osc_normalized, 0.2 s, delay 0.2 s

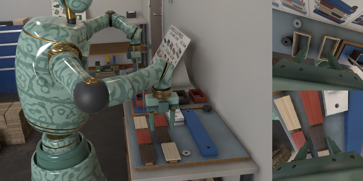R 443 -349 61, 0 0 -100, 100 -2 0, 60. L 412 225 76, 0 -1 -100, -1 -100 1, 66. Base. Camera 279 -1198 572, 8 92 -39, 99 -11 -5

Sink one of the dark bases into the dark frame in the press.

[0.000, 0.000, 0.000, 0.000, 0.000, 0.000, -0.09, 0.000, 0.000, 0.000, 0.000, 0.000, 0.000, -0.20, 0.000, 0.000, 0.000]
